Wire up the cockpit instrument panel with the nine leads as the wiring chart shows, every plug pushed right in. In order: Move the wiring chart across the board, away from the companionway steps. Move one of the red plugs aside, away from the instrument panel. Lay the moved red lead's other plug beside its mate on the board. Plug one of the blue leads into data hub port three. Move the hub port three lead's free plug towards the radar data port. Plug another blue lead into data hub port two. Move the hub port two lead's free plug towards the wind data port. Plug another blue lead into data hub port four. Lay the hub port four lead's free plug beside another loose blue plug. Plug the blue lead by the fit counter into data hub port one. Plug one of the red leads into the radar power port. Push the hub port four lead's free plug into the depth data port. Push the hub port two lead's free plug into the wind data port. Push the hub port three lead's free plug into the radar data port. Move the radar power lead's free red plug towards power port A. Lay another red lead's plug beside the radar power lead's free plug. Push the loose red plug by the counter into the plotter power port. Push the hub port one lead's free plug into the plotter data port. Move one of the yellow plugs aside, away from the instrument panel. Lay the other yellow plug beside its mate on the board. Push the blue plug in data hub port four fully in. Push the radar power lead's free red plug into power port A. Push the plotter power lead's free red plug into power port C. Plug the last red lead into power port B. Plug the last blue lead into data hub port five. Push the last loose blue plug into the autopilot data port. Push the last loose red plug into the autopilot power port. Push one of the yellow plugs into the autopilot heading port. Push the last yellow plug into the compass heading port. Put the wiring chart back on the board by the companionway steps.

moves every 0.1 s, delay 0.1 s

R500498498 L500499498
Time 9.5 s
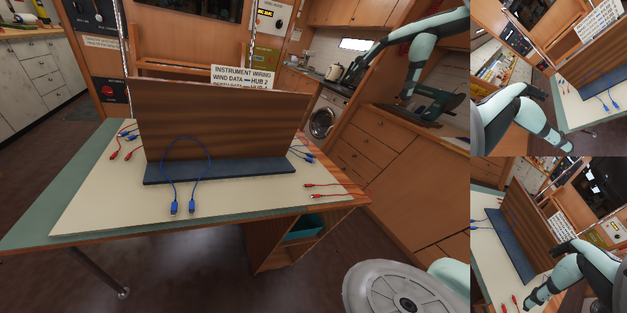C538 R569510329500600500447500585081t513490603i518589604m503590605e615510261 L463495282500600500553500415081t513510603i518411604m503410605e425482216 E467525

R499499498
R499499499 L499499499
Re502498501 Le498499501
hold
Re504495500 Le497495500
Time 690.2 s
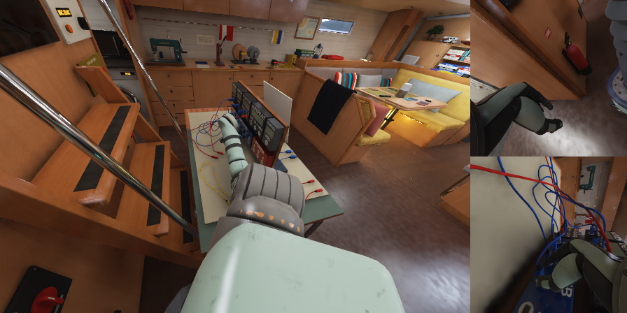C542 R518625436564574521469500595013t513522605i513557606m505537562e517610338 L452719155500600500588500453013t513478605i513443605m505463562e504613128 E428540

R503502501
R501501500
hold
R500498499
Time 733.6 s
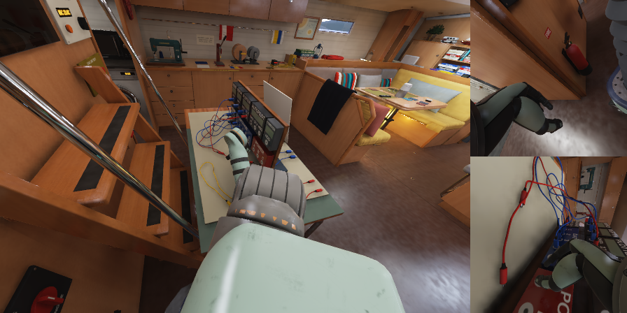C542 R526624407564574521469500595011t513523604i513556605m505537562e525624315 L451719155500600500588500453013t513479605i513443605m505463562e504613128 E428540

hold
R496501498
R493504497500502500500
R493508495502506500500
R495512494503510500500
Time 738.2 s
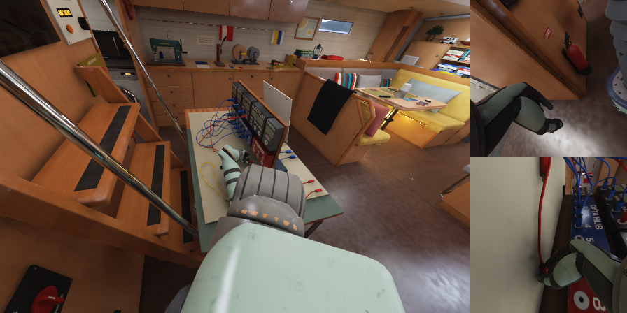C542 R531643403567574503508489599002t509528604i514548605m505537559e520627309 L452719156500600500588500453013t513479605i513443605m505463562e504613129 E428540

hold
R500500500t505514496i502488496m500500498
R500499500m500500498
R497496500i502487495m500500498
R494493499m500500498
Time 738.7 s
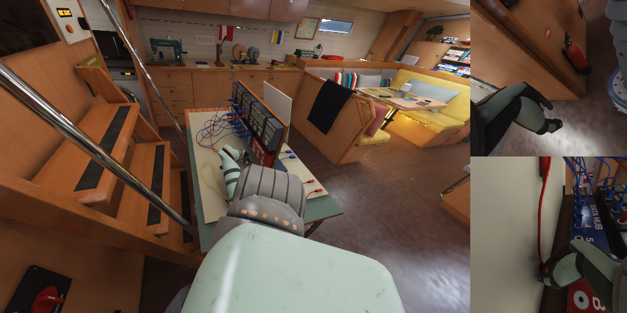C542 R531643402567574503508489599002t510528604i514548606m505537556e520627309 L452719156500600500588500453013t513478605i513443605m505463562e504613128 E428540

R489492499t502511497i501491497m500500498
R486491499500498500500t502508498i501495498m500501499
R486491499498495500500
R487490501497492499500i501494498m500500501
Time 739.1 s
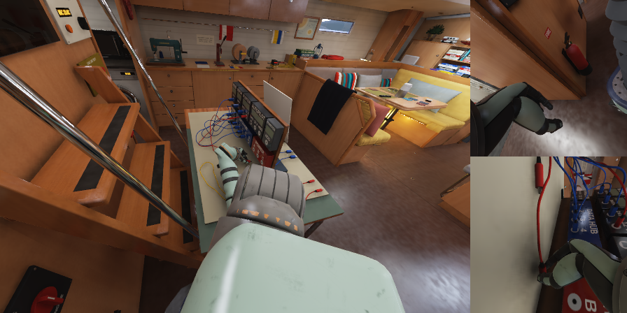C542 R527640402567574503506490599003t511527605i513548606m505537553e517627309 L452719155500600500588500453013t513479605i513443605m505463562e504613128 E428540

R489489503497488499500
R491489503496485499500
R493488503496485500500
R494486504496487500500
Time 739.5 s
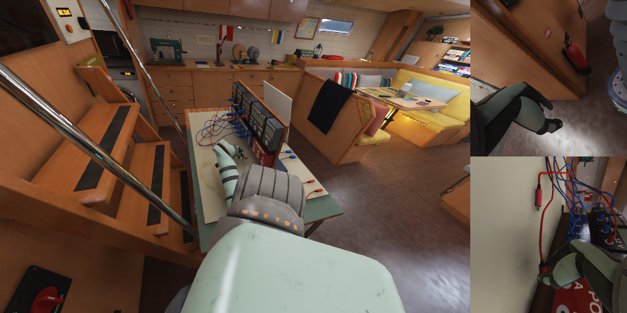C542 R522636403567573511489495599003t512528605i513549606m505537554e519626310 L452719155500600500588500453013t513479605i513443605m505463562e504613128 E428540

R496484503497490499500t500507498i501492498m500500501
R500483502498494500500
R505484503499497500500
R508487503
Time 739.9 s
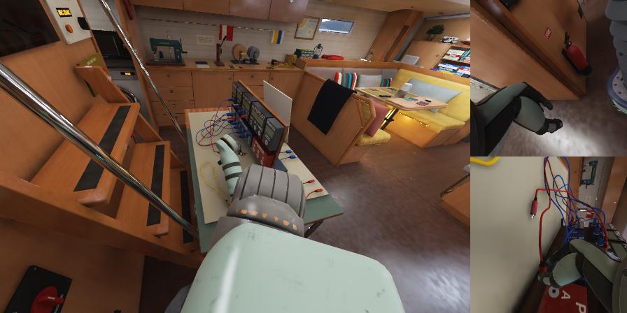C542 R520630405565574518474500597003t511528605i513549606m505537555e521626312 L452719155500600500588500453013t513479605i513443605m505463562e504613128 E428540

R508493502
R506497502
R503498501
hold
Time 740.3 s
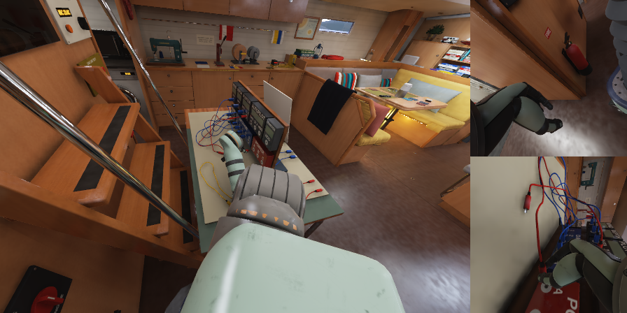C542 R523627406565574518473500596003t511528605i513548606m505537555e522625314 L452719155500600500588500453013t513478605i513443605m505463562e504613128 E428540

hold
hold
R500499500
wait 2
R503498500500498501500t501508498i502491497
R506497501500497501500t501509497i502490496m500500499
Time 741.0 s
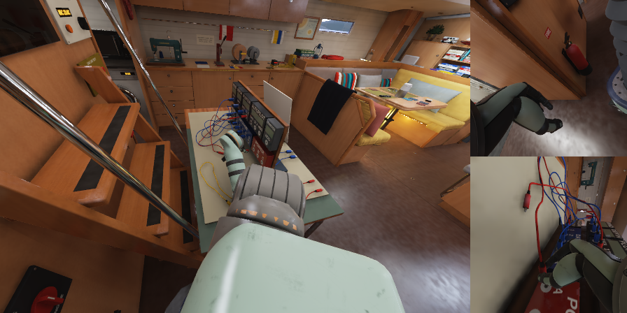C542 R524627406565574518473500596003t511528605i513548606m505537555e522625314 L452719155500600500588500453013t513479605i513443605m505463562e504613128 E428540

R508497502499496501500e514498501
R510498502499495502500t501510497m500500498e516498501
R510498502
R508498502500498500500
